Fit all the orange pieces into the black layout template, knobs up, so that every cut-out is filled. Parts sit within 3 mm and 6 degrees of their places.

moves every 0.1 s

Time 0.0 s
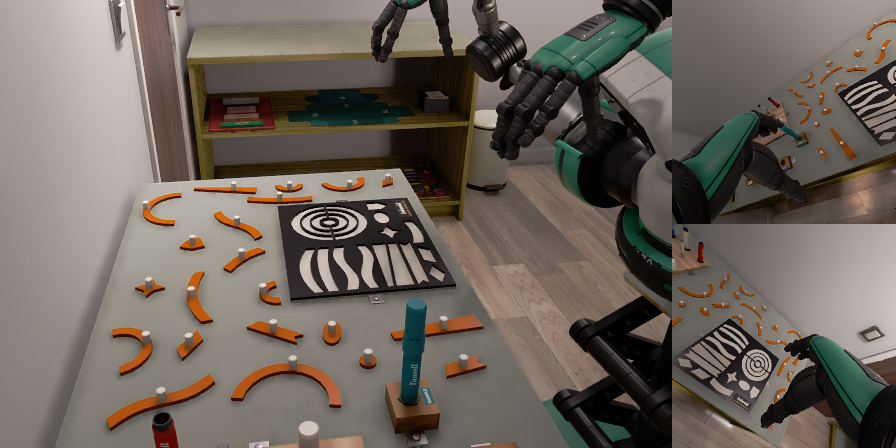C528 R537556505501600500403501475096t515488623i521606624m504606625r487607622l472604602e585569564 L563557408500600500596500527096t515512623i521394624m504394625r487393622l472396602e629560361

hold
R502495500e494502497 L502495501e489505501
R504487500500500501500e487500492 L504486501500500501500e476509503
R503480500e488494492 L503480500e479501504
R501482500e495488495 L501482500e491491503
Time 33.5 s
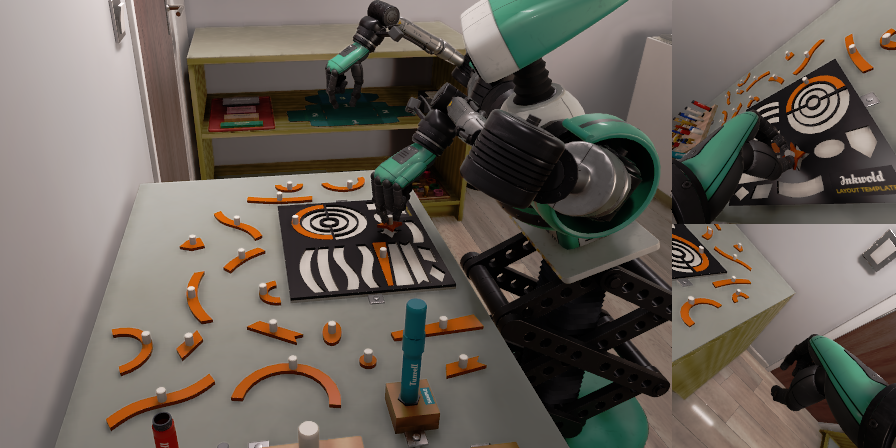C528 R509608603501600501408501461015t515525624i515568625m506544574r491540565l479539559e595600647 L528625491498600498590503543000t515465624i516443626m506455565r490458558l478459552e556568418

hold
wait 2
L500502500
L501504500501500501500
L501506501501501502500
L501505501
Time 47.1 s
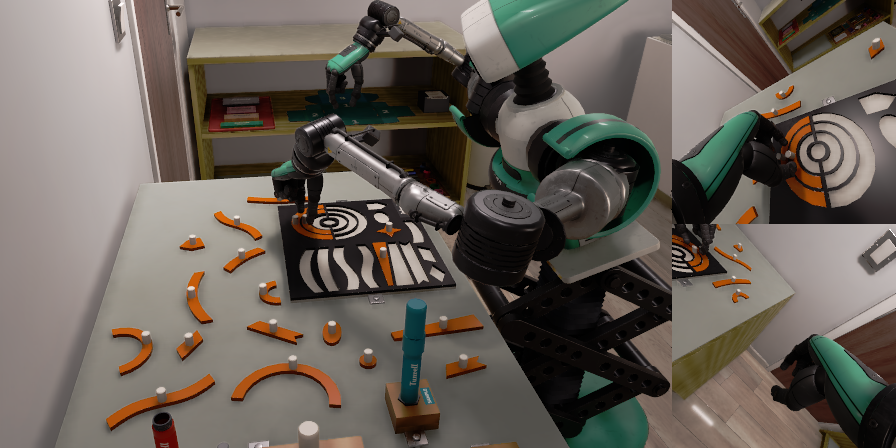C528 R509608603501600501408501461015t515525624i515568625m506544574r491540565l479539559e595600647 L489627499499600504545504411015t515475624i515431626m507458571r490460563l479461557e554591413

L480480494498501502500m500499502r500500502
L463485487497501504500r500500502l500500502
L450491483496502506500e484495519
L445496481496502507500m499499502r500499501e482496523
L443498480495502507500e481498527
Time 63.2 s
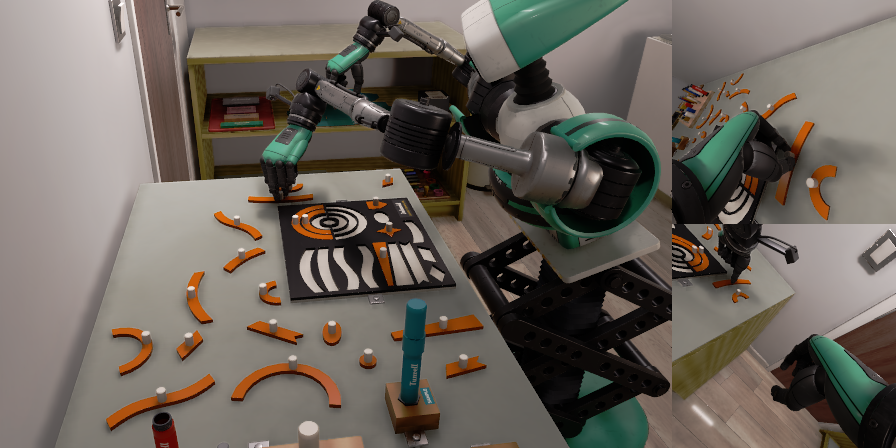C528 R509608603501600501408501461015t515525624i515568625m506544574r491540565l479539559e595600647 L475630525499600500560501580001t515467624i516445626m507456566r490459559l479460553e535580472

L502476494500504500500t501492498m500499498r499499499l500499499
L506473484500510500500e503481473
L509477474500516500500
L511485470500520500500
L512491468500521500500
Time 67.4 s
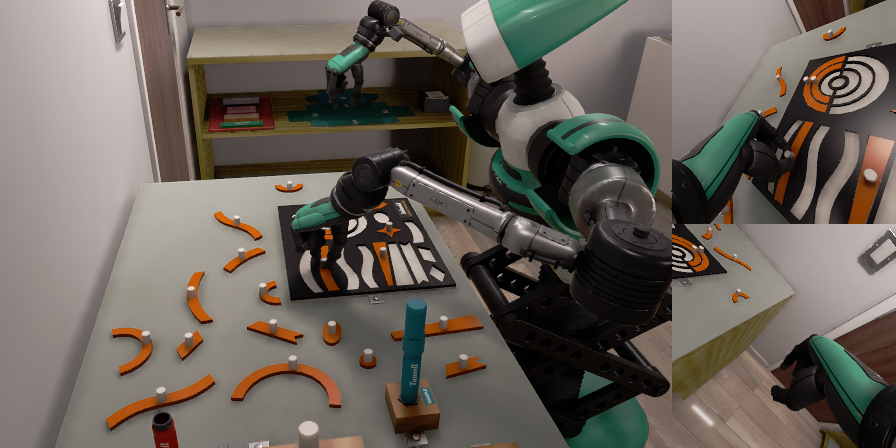C528 R509608603501600501408501461015t515525624i515568625m506544574r491540565l479539559e595600647 L498629460499600503586503448003t515467624i516445626m507455564r490458558l478459553e585592394

Li500499500r500501501
Lt500502500i500499500
Lt500502500i499498500
Lt500504500i499496500
Lt500508500i499488499m500500502r500500502l500502502
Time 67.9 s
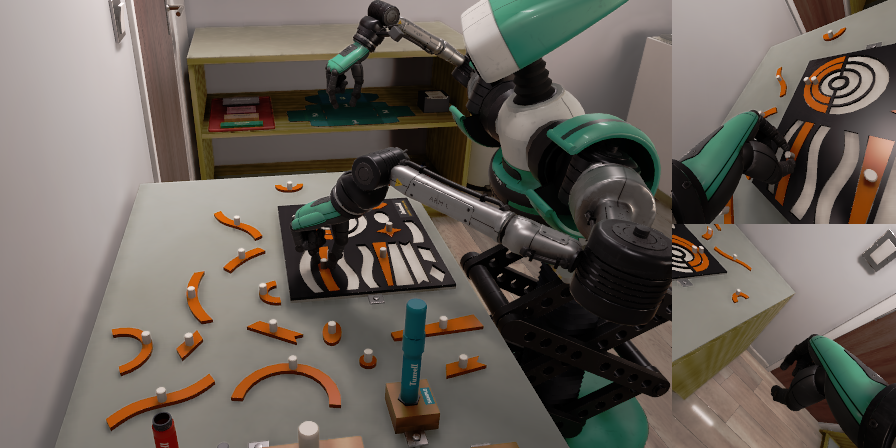C528 R509608603501600501408501461015t515525624i515568625m506544574r491540565l479539559e595600647 L498629460498600503586503448007t515470625i516442626m507455564r490459558l478459553e585591394

Lm500503505r500501504l500501504
Lt500503500m500501504r500500504
L500499500t501499500r500500504l500500503
L500493499t500498500m500500502
L499484498t500499500m500500502r500500502l501500502
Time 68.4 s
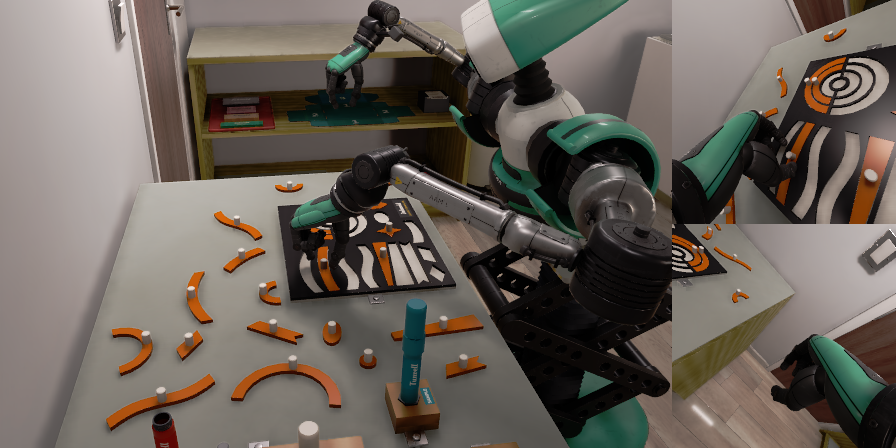C528 R509608603501600501408501461015t515525624i515568625m506544574r491540565l479539559e595600647 L498628460498600503586503448016t515475625i515431625m507457569r490459564l478460557e585591394

L491480486500496500500r500500502
L480482470500491500500m500500502
L472489456500487500500l500501501
L468495450499485500500m499500502e495497502
L467498449499484500500m499500502e492497503
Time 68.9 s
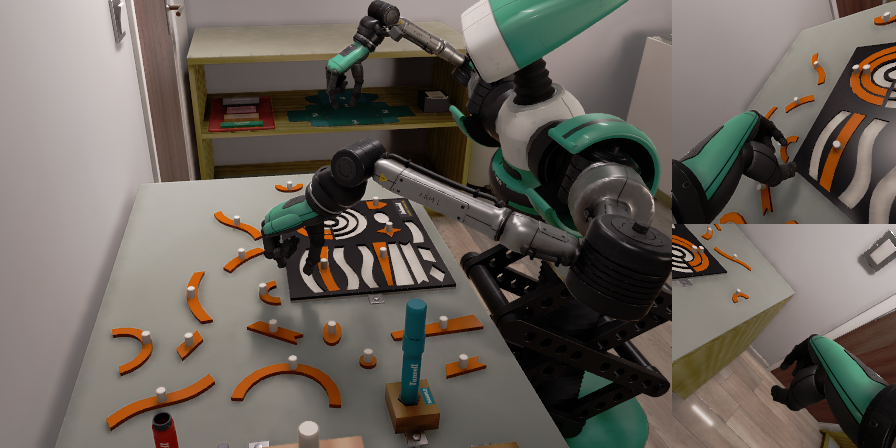C528 R509608602501600501408501461015t515525624i515568625m506544574r491540565l479539559e595600647 L486622442499600502594502465016t515475625i515431625m506457572r490459566l478461559e584590394

L466498449499484500500m500500502e489497504
L466500449499484500500m500500502e487496505
L466500448499484500500m500499502
L466499448499483500500m500499501
L467499448499483500500
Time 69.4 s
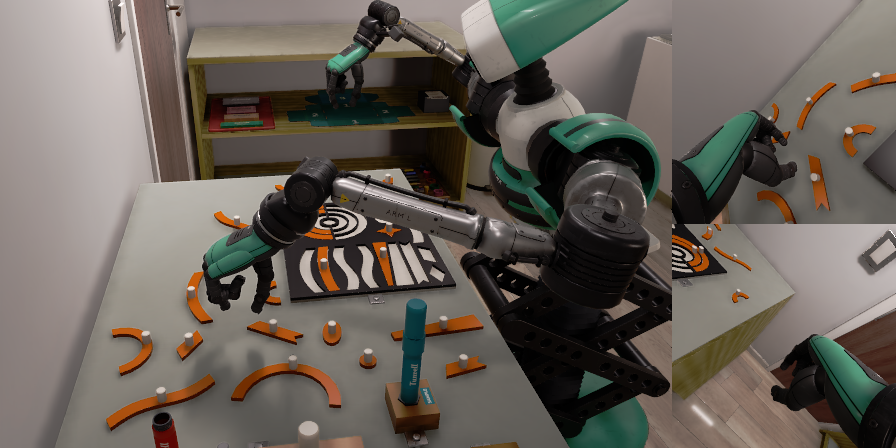C528 R509608603501600501408501461015t515525624i515568625m506544574r491540565l479539559e595600647 L470621416499600501600501492016t515475625i515431625m506457574r490459566l478461559e577588397

L466499449499484500500
L466500448498484500500
L468500451498485500500
L471502456499486501500
L477505466499489501500
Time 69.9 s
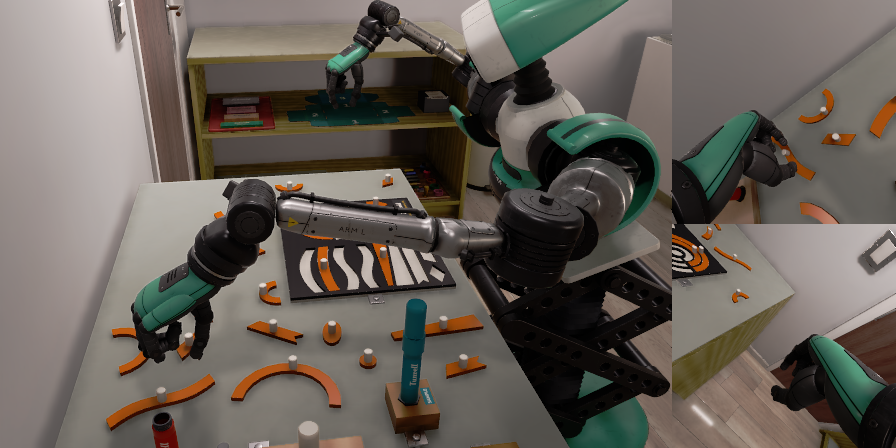C528 R509608603501600501408501461015t515525624i515568625m506544574r491540565l479539559e595600647 L455622392500600501598500518016t515475625i515431625m506456574r490459566l478461559e562588406

L484508476499492500500
L491506487
L496504495499498501500
L498502499499499501500
L500502499
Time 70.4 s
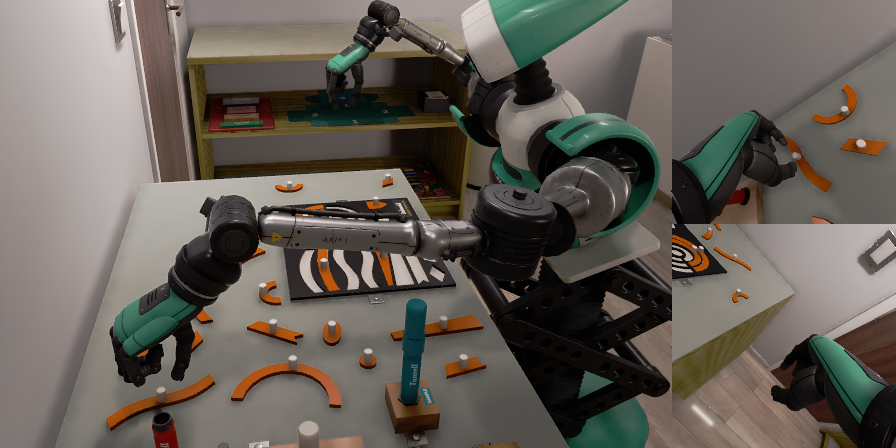C528 R509608603501600501408501461015t515525624i515568625m506544574r491540565l479539559e595600647 L451624387500600500597500523016t515475625i515431625m506456574r490459566l478461559e556588411

L500502500
hold
hold
L500500500
hold
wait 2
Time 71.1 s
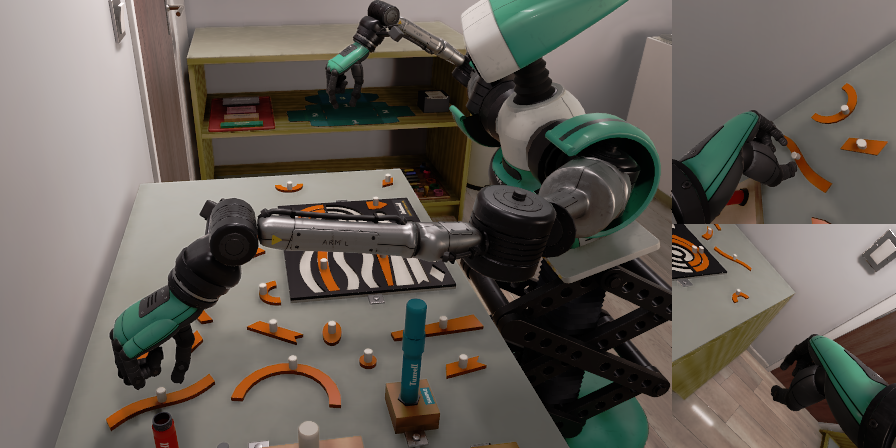C528 R509608603501600501408501461015t515525624i515568625m506544574r491540565l479539559e595600647 L451625387500600499597500523016t515475625i515431625m506456574r490459566l478461559e556589411

L500507500t500495500i500504500
L500514500t500494500i500505500
L500516500i500505500e502503498
L500511501t500495500i500505500
L500504501t500495500i500505500
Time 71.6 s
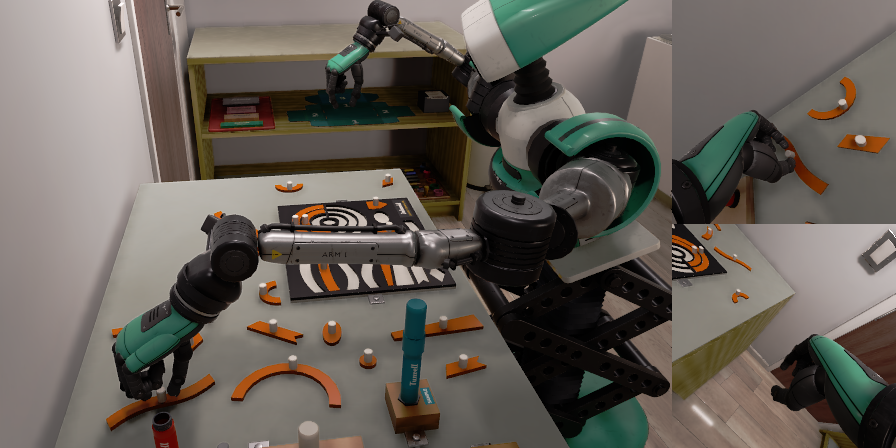C528 R509608602501600501408501461015t515525624i515568625m506544574r491540565l479539559e595600647 L451630387500600499597501523006t515468625i515437625m506456574r490459566l478461559e557590410

L501502500t500495500i501505500
Lt500495500i501505500
Lt500495500i501505500
L500500500t500497499i500503499
Lt501494497i501507497m500500498r500500498l501500498
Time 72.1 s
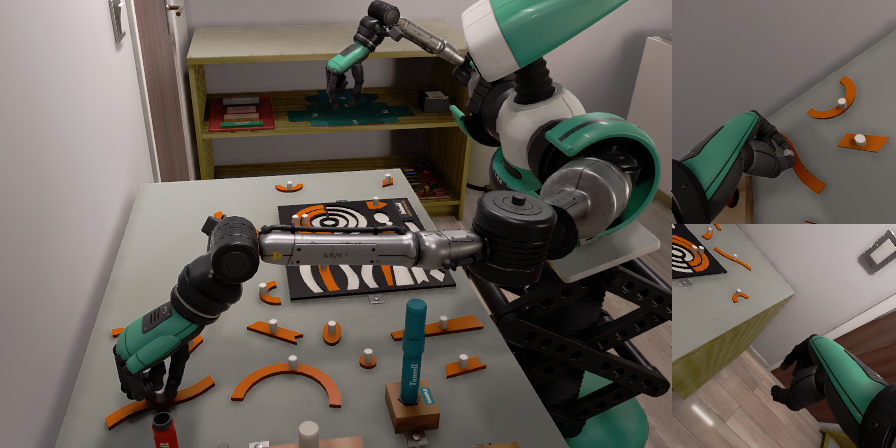C528 R509608603501600501408501461015t515525624i515568625m506544574r491540565l479539559e595600647 L451630387500600499597500523000t515464625i516441626m506456574r490459566l478461559e557590410

Lt501493497m500500497r500500497
Lt501491498i501508498m500500497l501499497
Li501507498m500500497r500500497
Lm500500497r500500497l501500498
Lm500500497l500500498
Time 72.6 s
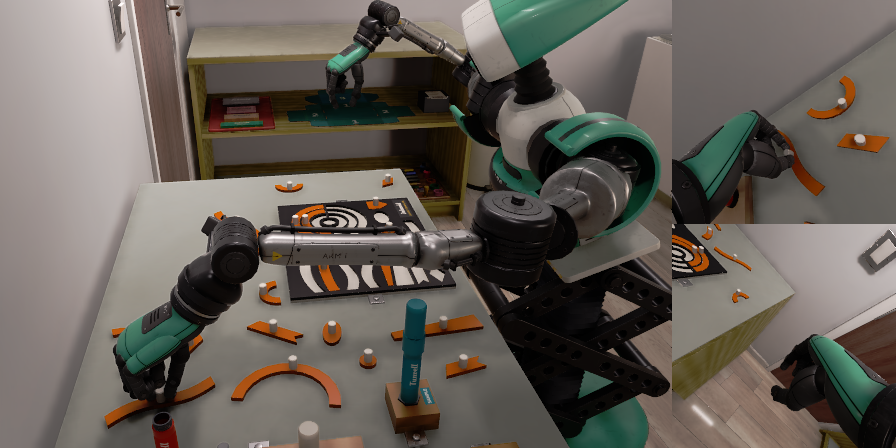C528 R509608603501600501408501461015t515525624i515568625m506544574r491540565l479539559e595600647 L451630387500600499597500523000t515463625i516442625m507456569r490460561l479460555e557590410

Lm500500497r500500497l500500498
hold
L500495500m500500497r500499498l500499498
L500485500
L506475507500497500500
L517471520500492500500t501492497m500500499r500499499
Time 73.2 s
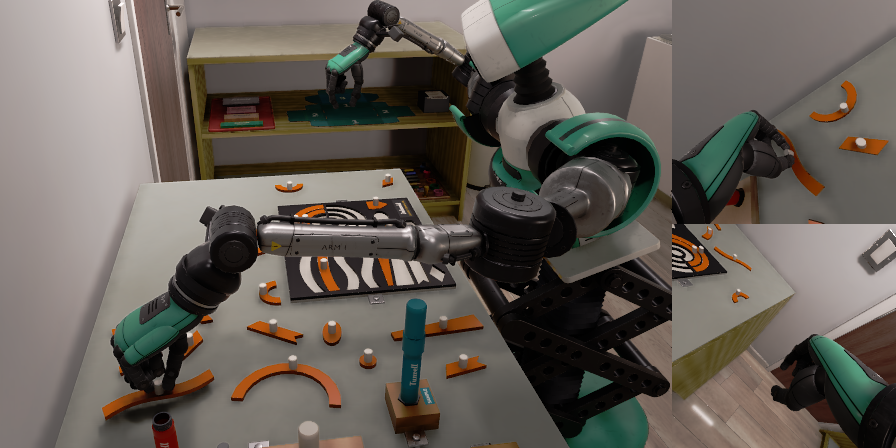C528 R509608602501600501408501461015t515525624i515568625m506544574r491540565l479539559e595600647 L451626388500600500597500524000t515463625i516442625m507456565r490459558l478459553e557588410

L529475532500486500500
L537485540500482500500
L541494545500480499500e531493482
L541499547501480499500e523493488
L541500547501480499500
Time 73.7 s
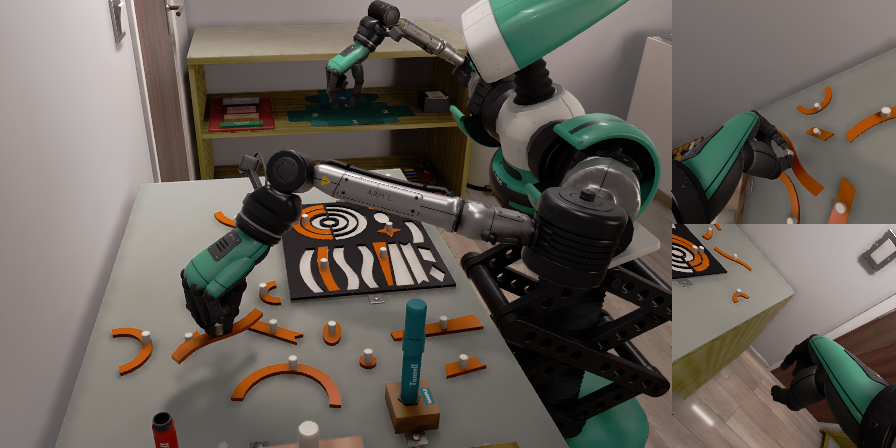C528 R509608603501600501408501461015t515525624i515568625m506544574r491540565l479539559e595600647 L468619407499600499586501551000t515463624i516442625m507456565r490458558l478459552e573584400

L541499547501479499500
L542500547500479499500
L541499547500479499500
L541499546501479499500e492491505
L541499547501479498500e487489509
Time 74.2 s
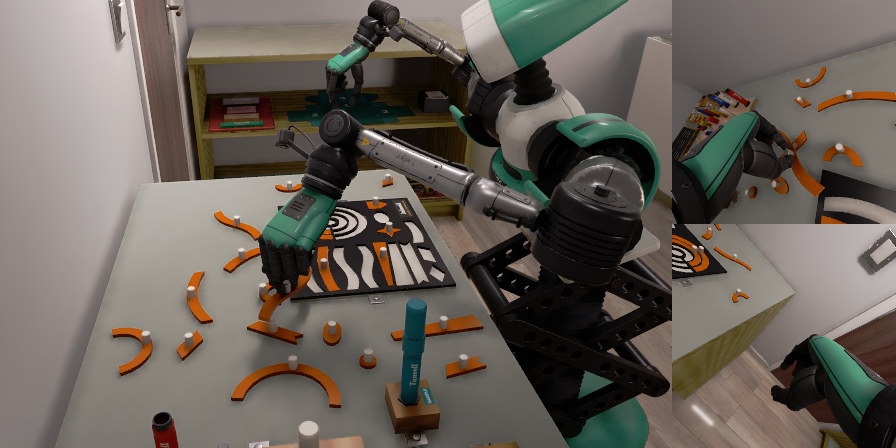C528 R509608603501600501408501461015t515525624i515568625m506544574r491540565l479539559e595600647 L488619431498600500562501578000t515463624i516442625m507456565r490458558l478459552e574582400

L541499547500479498500e484487514
L541499547500479499500e483479516
L541500547500479499500e483470521
L541500546501479499500e484463527
L537506541501481498500e487463528
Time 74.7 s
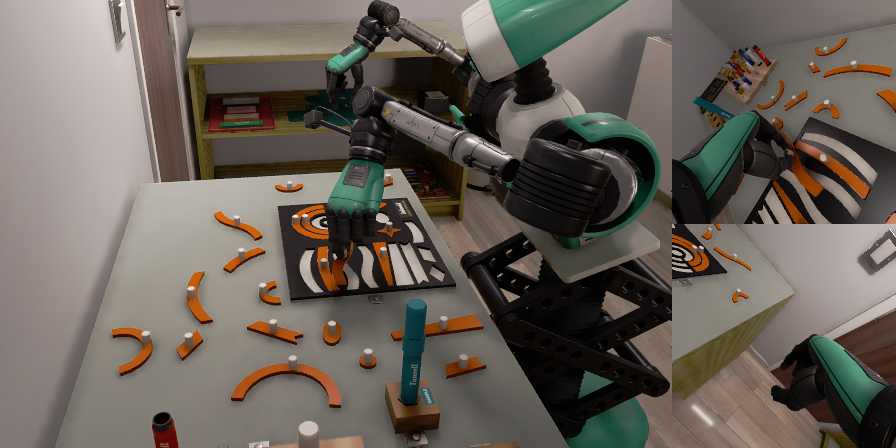C528 R509608603501600501408501461015t515525624i515568625m506544574r491540565l479539559e595600647 L509619454498600500531501595000t515463624i516442625m507456565r490458558l478459552e566570408

L529512533500485498500e488470527
L519516521500490498500e491481520
L510516510e494493510
L503512503
L500506500
